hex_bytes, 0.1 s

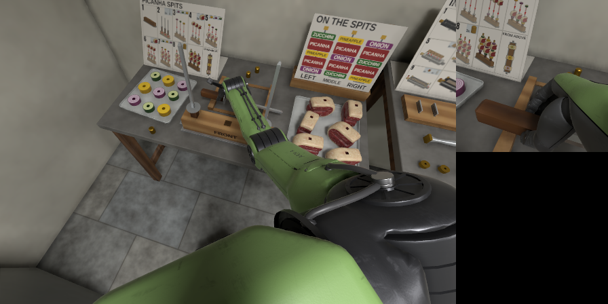R -37 651 659, -41 90 15, 32 -1 95, 20, tips 15 29 124, 24 63 126, 7 64 126, -10 41 61. Base. Camera 712, 0 87 50, 100 0 0

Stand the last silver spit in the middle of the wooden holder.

81C7CE7887B47706D6F247FB7DE8197FA81980E800800800800800800800800800
